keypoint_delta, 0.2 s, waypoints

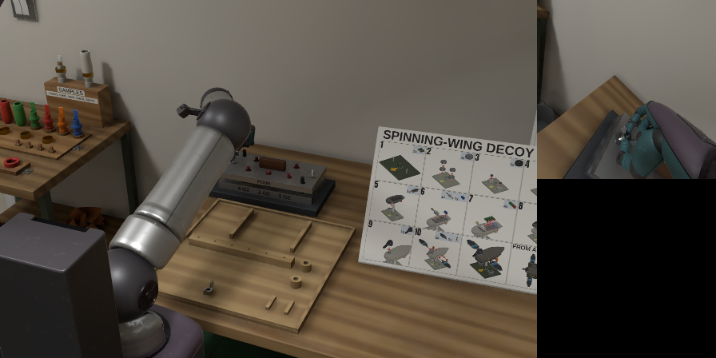R -98 864 1630, 5 100 2, 28 -4 96, 4, tips 18 33 106, 19 58 108, 6 45 63, -10 43 56, -22 42 51. Base. Camera 943, -1 49 87, 100 1 0

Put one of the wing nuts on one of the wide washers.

R501508500498500504496500496t500502498i501495498m500500500r500500500l501499501 B500500500
